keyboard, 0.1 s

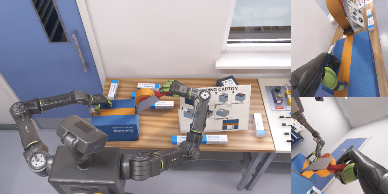R 18 1150 927, -76 55 35, -58 -81 1, 17, tips 15 31 124, 21 62 125, 5 62 124, -13 58 122, -28 60 109. L -340 1303 936, 0 100 1, -82 0 -58, 61, tips 15 -9 125, 21 -84 125, 4 -84 125, -12 -85 122, -28 -87 109. Base. Camera 2331, -5 79 62, 100 7 0

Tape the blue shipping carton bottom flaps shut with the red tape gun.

R> x15 thumb 0 1 -1 index 0 -1 0 middle 0 -1 1
